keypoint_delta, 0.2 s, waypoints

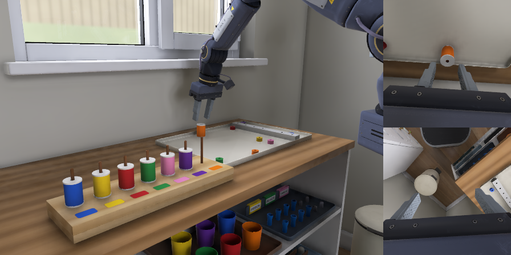R 602 -2 954, 0 100 0, -100 0 -8, 110. L 34 210 1063, -17 97 19, -75 0 -66, 44. Base. Camera 289, 0 23 97, 100 0 0

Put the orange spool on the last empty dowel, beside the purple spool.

R500500499499499501499499501 L500502501500500502500500502 B500500500
